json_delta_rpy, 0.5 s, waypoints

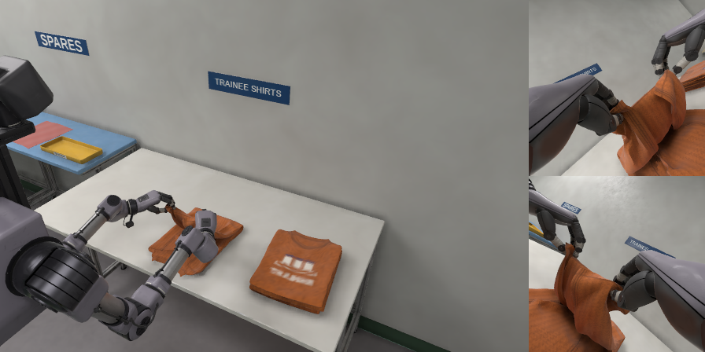R 674 -79 956, 61 41 -68, 56 38 73, 0, tips 15 45 122, 22 60 126, 5 60 126, -11 53 122, -30 54 109. L 681 84 956, 61 -41 -68, -56 38 -73, 0, tips 15 -46 121, 22 -60 125, 5 -58 125, -11 -53 122, -30 -55 109. Base. Camera -249 -806 1900, 76 38 -53, 46 -89 2

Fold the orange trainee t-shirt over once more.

{"right": {"position": {"x": -29.7, "y": -0.9, "z": -40.3}, "rotation": {"roll": 0.0, "pitch": 0.1, "yaw": 0.0}, "thumb": {"thumb_x": 3.3, "thumb_y": 21.7, "thumb_z": -11.3}, "index": {"index_x": -1.1, "index_y": -17.0, "index_z": -6.7}, "middle": {"middle_x": 0.0, "middle_y": -9.5, "middle_z": -4.7}, "ring": {"ring_x": -0.1, "ring_y": -0.3, "ring_z": -0.1}, "little": {"little_x": -0.4, "little_y": 0.8, "little_z": 0.0}}, "left": {"position": {"x": -28.4, "y": 1.1, "z": -40.4}, "rotation": {"roll": 0.4, "pitch": 0.5, "yaw": 0.0}, "thumb": {"thumb_x": 3.2, "thumb_y": -20.8, "thumb_z": -10.8}, "index": {"index_x": -1.0, "index_y": 16.3, "index_z": -6.3}, "middle": {"middle_x": 0.0, "middle_y": 7.2, "middle_z": -3.6}, "ring": {"ring_x": -0.1, "ring_y": 0.1, "ring_z": 0.0}, "little": {"little_x": -0.2, "little_y": 0.1, "little_z": 0.0}}, "base": {"forward": 0.4, "left": 0.0, "turn_left": 0.0}}
